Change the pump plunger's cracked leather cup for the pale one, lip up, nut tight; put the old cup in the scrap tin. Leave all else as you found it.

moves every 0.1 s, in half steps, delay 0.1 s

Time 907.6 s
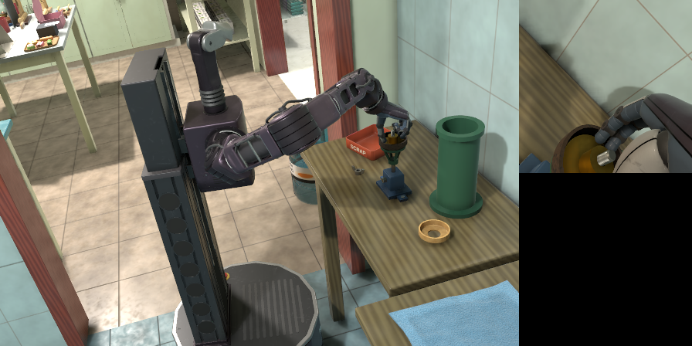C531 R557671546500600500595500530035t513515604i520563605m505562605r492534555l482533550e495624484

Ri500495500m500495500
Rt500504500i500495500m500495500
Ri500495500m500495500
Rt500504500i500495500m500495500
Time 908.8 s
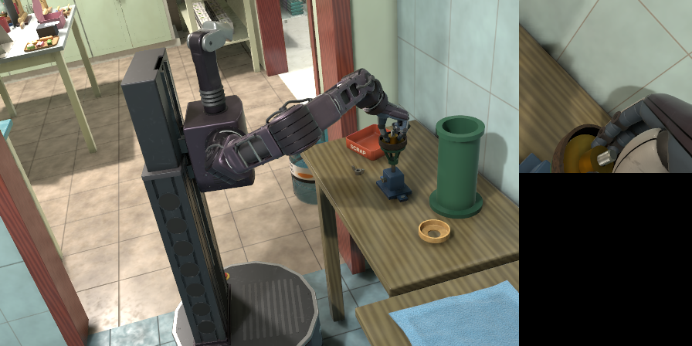C531 R557672546500600500595500530016t513524604i520553605m505552605r492534553l482533548e495624484

Ri498488496r500500498l500500498
Rr500500498l500500498
hold
R500494502t502520493r500500498l500500498
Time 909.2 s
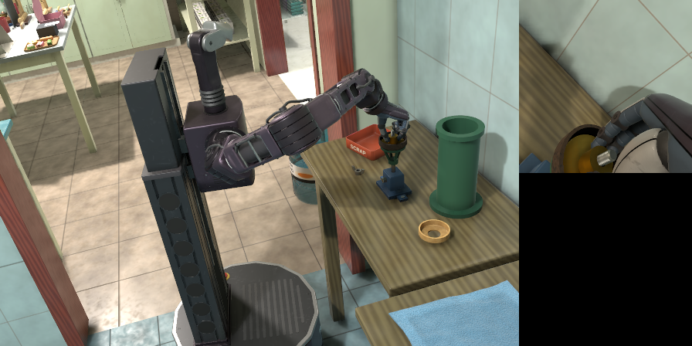C531 R557672546500600500595500530016t513524604i520553605m505552605r492533551l482533545e495624484

R500482502
R498462502
R496434497r500501499l500501499
R497420483
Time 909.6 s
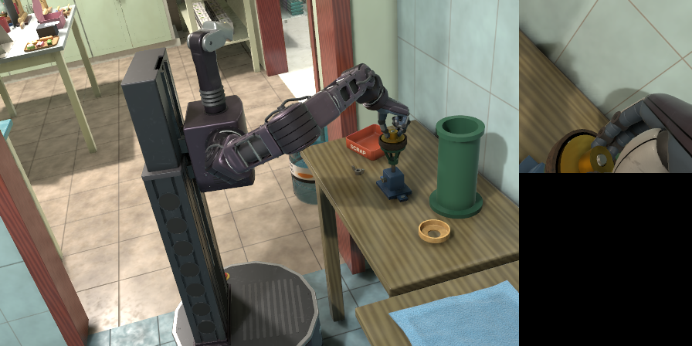C531 R557667546500600500595500530016t513524604i520553605m505552605r492533549l482533544e494623485

R494440444500506500500e466496476
R490476407500512500500
R488522394500516500500r500501499l500501499
R490558409500518500500
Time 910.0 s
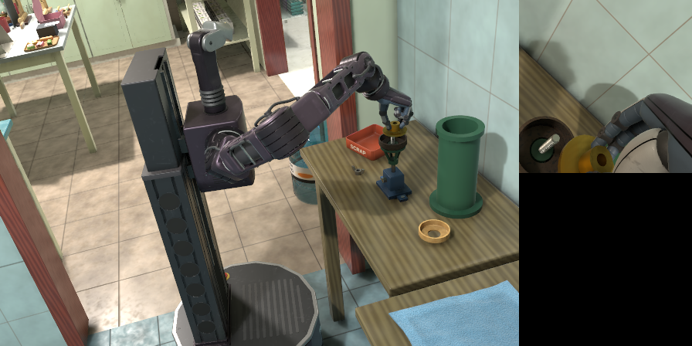C531 R556658533500600500597500525016t513524604i520553605m505552605r492534548l482534543e488623480

R494590440498516500500
R496608463498514500500
R496612477500514500500
R495606481500512500500e504560476
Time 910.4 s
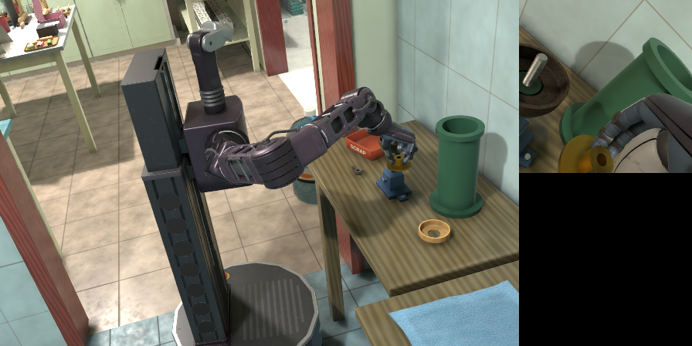C531 R556676521500600500599500514016t513524604i520553605m505552605r492535547l482535542e484633471

R497596483500512500500e506560479
R499584484500510500500
R498572487500508500500
R497566491498506500500
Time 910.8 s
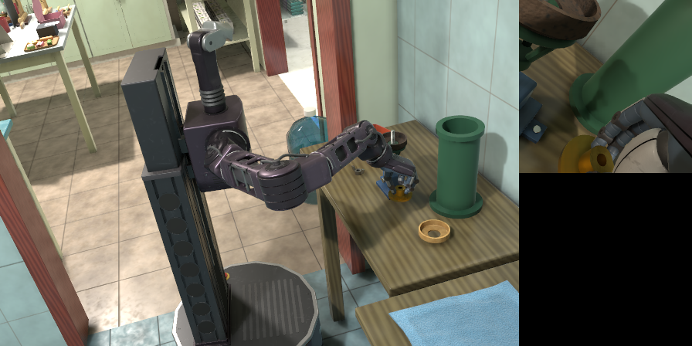C531 R555695517500600500600500507016t513524604i520553605m505552605r492535547l482535542e485644467

R499554496e505534495
R498544500500502500500
R498532500
R498522502
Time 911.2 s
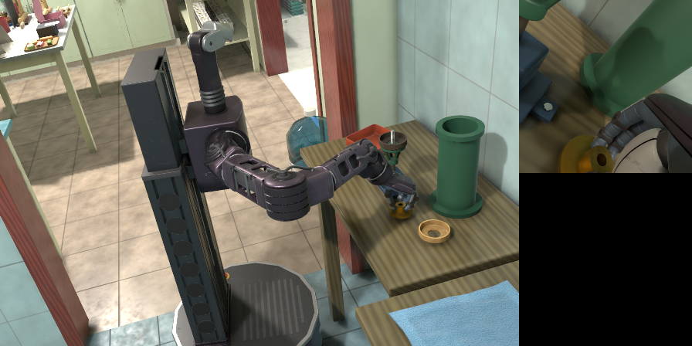C531 R555706516500600500600500504016t513524604i520553605m505552605r492535547l482535542e486651466

hold
hold
hold
Rt501514496i499492498m500493497r500501500
Rt500504499i500498499m500498499r500501500
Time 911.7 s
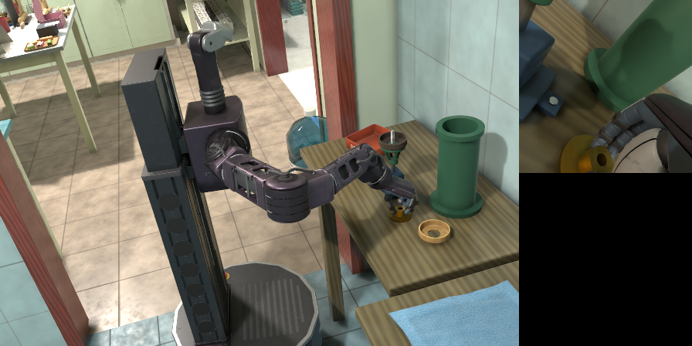C531 R555708516500600500600500504016t513524604i520553605m505552605r492535547l482535542e486652465

Rt500499500i500501500m500501500r500499500
Rt500497500i500504500m500503500r500499500
R500496502t500495500i500506500m500506500
Rt500482499i500518499m500521499r500500502l500499501
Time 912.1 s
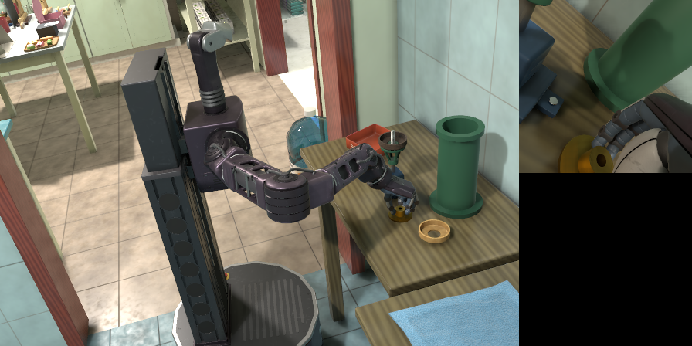C531 R555708516500600500600500504021t513521604i520556605m505554605r492535547l482535542e486652465

Rt500473500i500527500m500528500r500499505l500498504
R500500502t500473499i500526500m500530500l501497504
Rl501499505
Ri500508498r500500502
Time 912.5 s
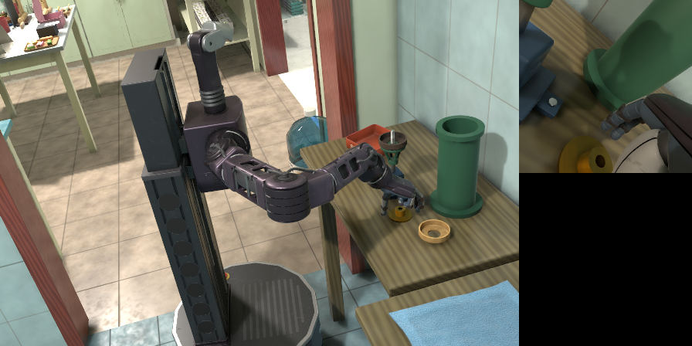C531 R555708516500600500600500504078t512494604i520584606m505585606r492534552l482533546e486652466

hold
Rr500500502l500500502
hold
R500490502r500500502
R500476502
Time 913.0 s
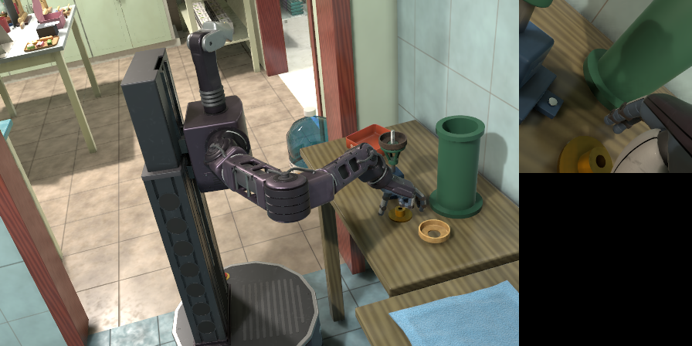C531 R555708516500600500600500504080t512490603i520589604m505590606r492534554l482533550e486652466

R499452506500498500500
R500428514500496500500
R501410529500492500500
R503398543500488500500e511450520
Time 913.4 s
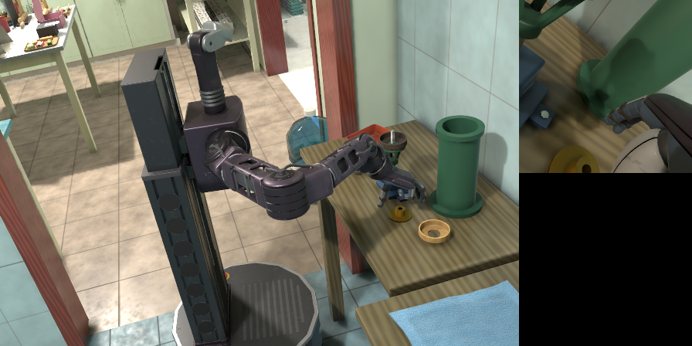C531 R555699517500600500600500505080t512489603i520589604m505590606r492534555l482533550e486649466

R505392554500484500500e515442527
R504390556498484500500
R504392556500484500500
R503396553500484500500
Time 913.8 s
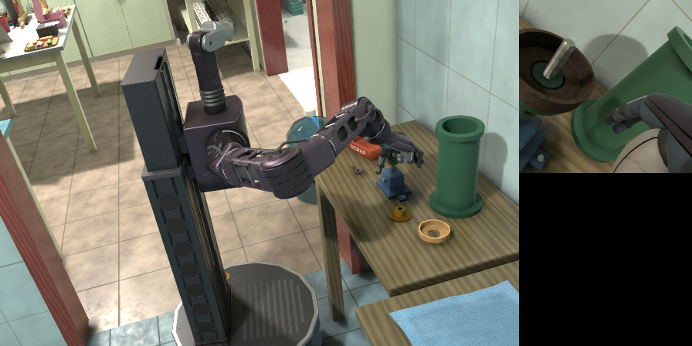C531 R556678526500600500599500515080t512489603i520589604m505590606r492534555l482533550e489638471

R503408553500486500500
R504426556500486500500e517456540
R504450558500488500500
R504478556500490500500
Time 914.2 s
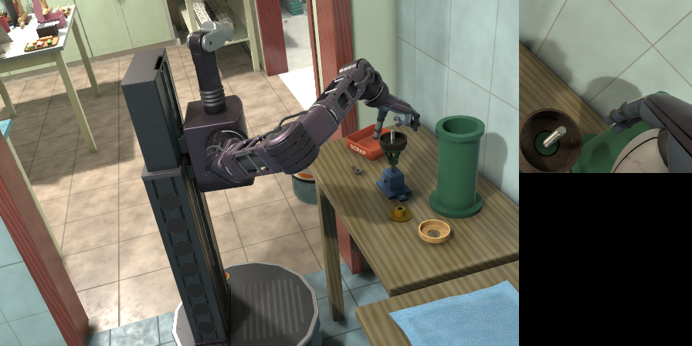C531 R557660537500600500597500525080t512489603i520589604m505590606r492534555l482533550e493629479

R504500545
R501514529
R500514512500498500500
R499508504
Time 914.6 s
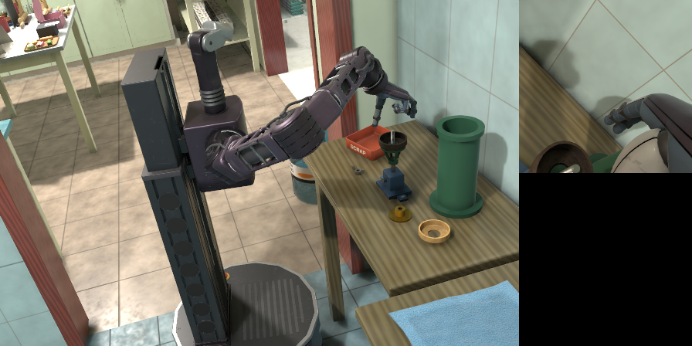C531 R557658546500600500596500529080t512489603i520589604m505590606r492534555l482533550e496626484

hold
hold
R498512502
R498526502
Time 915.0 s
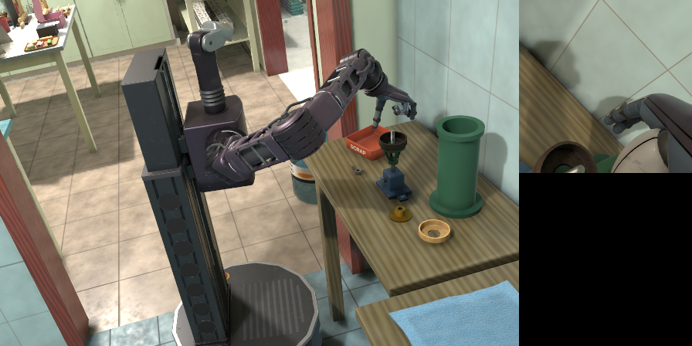C531 R557660546500600500595500530080t512489603i520589604m505590606r492534555l482533550e497626484

R500540502
R500546502
R500546502
R498538502e501510494
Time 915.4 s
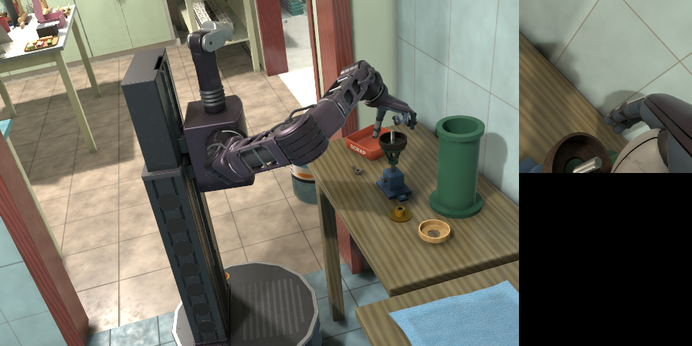C531 R557668546500600499595500530080t512489603i520589604m505590606r492534555l482533550e498629483

R498528502
R497518504
R500512502
R500504502
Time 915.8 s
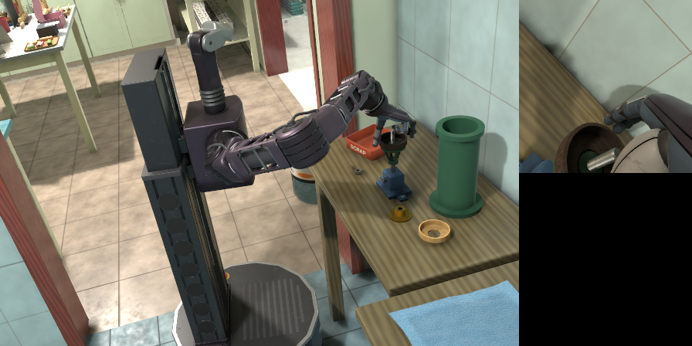C531 R557673546500600500595500530080t512489603i520589604m505590606r492534555l482533550e498631482

hold
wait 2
Rt500505502i500493502m500495500
Rt500505501i500491501
Rt500504501i500492501
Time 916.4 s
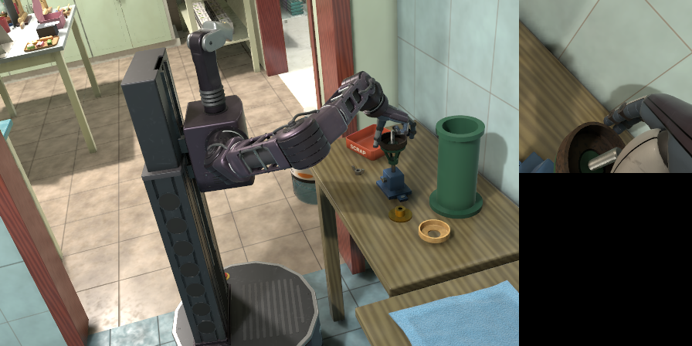C531 R557674546500600500595500530080t513492604i520586605m505588606r492534555l482533550e498631482

Rt500506500i500495500m500496500
Rt500505500i500495500m500496500
Rt500505500i500495500m500496500
Rt500499500i499500500m500495500
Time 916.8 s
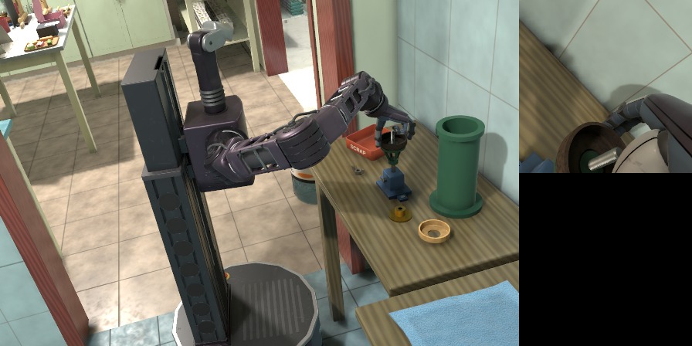C531 R557673546500600500595500530070t513498604i520578605m505582605r492534555l482533550e498631482

Ri500501500m500495500
Rm500495500
Rm500495500
Rt500505501i500498501m500499500
Rt500510501i500495500m500497499r500500498l500500499
Rt500514501i499493500m500495499l500500498
